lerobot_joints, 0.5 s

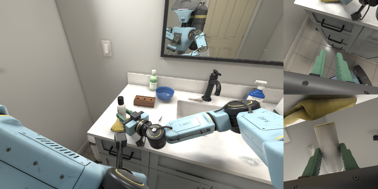R joints 57 54 -92 117 -37 -52 -73, 528 -173 86, 96 27 -9, -27 96 2, 40. L joints 103 -6 -107 129 -122 89 -78, 283 -66 94, 58 -12 -81, -53 -81 -26, 22. Torso joints 286. Camera 100 -43 469, 74 -41 -53, -48 -88 0
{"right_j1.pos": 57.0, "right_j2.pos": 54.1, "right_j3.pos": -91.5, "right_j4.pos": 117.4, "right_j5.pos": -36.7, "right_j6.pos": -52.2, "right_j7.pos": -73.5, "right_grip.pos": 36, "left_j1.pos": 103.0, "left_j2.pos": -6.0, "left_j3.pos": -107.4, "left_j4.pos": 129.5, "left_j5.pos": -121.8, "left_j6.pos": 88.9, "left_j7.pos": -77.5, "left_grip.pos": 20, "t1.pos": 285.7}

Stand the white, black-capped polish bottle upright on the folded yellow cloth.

{"right_j1.pos": 54.5, "right_j2.pos": 53.0, "right_j3.pos": -91.6, "right_j4.pos": 113.6, "right_j5.pos": -40.6, "right_j6.pos": -50.7, "right_j7.pos": -70.6, "right_grip.pos": 29, "left_j1.pos": 103.0, "left_j2.pos": -6.0, "left_j3.pos": -107.4, "left_j4.pos": 129.5, "left_j5.pos": -121.8, "left_j6.pos": 88.9, "left_j7.pos": -77.5, "left_grip.pos": 20, "t1.pos": 285.7}
